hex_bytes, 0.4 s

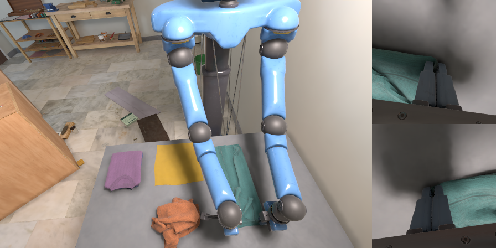R 127 827 181, 12 99 9, -6 -8 100, 5. L 272 826 192, -12 99 7, 6 8 -100, 6. Base. Camera 1643, -5 73 68, 100 6 0

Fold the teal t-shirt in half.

7F9833802800800800EE68007CB8037FE7F77FFED4800800800
